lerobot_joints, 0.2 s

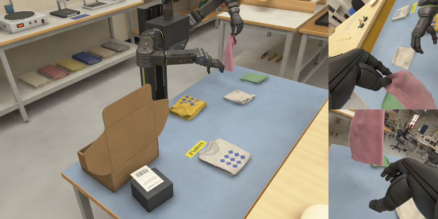R joints 95 57 -98 111 117 -38 -8, 474 -90 129, -17 35 -92, 58 79 20, 54, tips 13 6 104, 18 73 105, 3 73 105, -10 73 102, -24 76 92. L joints 139 42 -113 107 112 -58 25, 485 92 303, 0 1 -100, -79 61 1, 0, tips 13 -33 104, 22 -40 105, 2 -39 106, -10 -38 102, -23 -40 92. Torso joints 618. Base. Camera 1277 -1457 882, -56 63 -55, 76 65 -4
{"right_j1.pos": 95.2, "right_j2.pos": 57.1, "right_j3.pos": -97.9, "right_j4.pos": 111.5, "right_j5.pos": 116.8, "right_j6.pos": -38.3, "right_j7.pos": -7.8, "right_grip.pos": 68, "right_thumb_x.pos": 12.8, "right_thumb_y.pos": 5.9, "right_thumb_z.pos": 104.1, "right_index_x.pos": 18.1, "right_index_y.pos": 72.8, "right_index_z.pos": 105.4, "right_middle_x.pos": 3.0, "right_middle_y.pos": 73.1, "right_middle_z.pos": 105.4, "right_ring_x.pos": -10.5, "right_ring_y.pos": 73.4, "right_ring_z.pos": 102.2, "right_little_x.pos": -23.5, "right_little_y.pos": 75.5, "right_little_z.pos": 91.6, "left_j1.pos": 138.8, "left_j2.pos": 42.0, "left_j3.pos": -113.1, "left_j4.pos": 107.2, "left_j5.pos": 111.9, "left_j6.pos": -57.7, "left_j7.pos": 24.5, "left_grip.pos": 0, "left_thumb_x.pos": 13.1, "left_thumb_y.pos": -32.6, "left_thumb_z.pos": 104.5, "left_index_x.pos": 22.4, "left_index_y.pos": -40.2, "left_index_z.pos": 105.0, "left_middle_x.pos": 1.8, "left_middle_y.pos": -39.2, "left_middle_z.pos": 106.0, "left_ring_x.pos": -10.4, "left_ring_y.pos": -37.7, "left_ring_z.pos": 102.2, "left_little_x.pos": -23.3, "left_little_y.pos": -40.1, "left_little_z.pos": 91.8, "t1.pos": 617.5, "forward.pos": 0.0, "left.pos": 0.0, "turn_left.pos": 0.0}

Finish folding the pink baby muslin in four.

{"right_j1.pos": 96.6, "right_j2.pos": 57.5, "right_j3.pos": -99.1, "right_j4.pos": 111.9, "right_j5.pos": 116.5, "right_j6.pos": -37.8, "right_j7.pos": 0.7, "right_grip.pos": 68, "right_thumb_x.pos": 12.8, "right_thumb_y.pos": 6.5, "right_thumb_z.pos": 104.1, "right_index_x.pos": 18.1, "right_index_y.pos": 72.2, "right_index_z.pos": 105.4, "right_middle_x.pos": 3.0, "right_middle_y.pos": 73.3, "right_middle_z.pos": 105.5, "right_ring_x.pos": -10.4, "right_ring_y.pos": 73.6, "right_ring_z.pos": 102.2, "right_little_x.pos": -23.4, "right_little_y.pos": 75.5, "right_little_z.pos": 91.6, "left_j1.pos": 135.6, "left_j2.pos": 43.0, "left_j3.pos": -110.4, "left_j4.pos": 104.6, "left_j5.pos": 115.8, "left_j6.pos": -58.1, "left_j7.pos": 13.7, "left_grip.pos": 0, "left_thumb_x.pos": 14.8, "left_thumb_y.pos": -52.8, "left_thumb_z.pos": 95.9, "left_index_x.pos": 16.8, "left_index_y.pos": -30.3, "left_index_z.pos": 101.2, "left_middle_x.pos": 3.9, "left_middle_y.pos": -32.1, "left_middle_z.pos": 102.1, "left_ring_x.pos": -10.4, "left_ring_y.pos": -37.6, "left_ring_z.pos": 102.2, "left_little_x.pos": -23.2, "left_little_y.pos": -40.4, "left_little_z.pos": 91.7, "t1.pos": 617.7, "forward.pos": 0.0, "left.pos": 0.0, "turn_left.pos": 0.0}
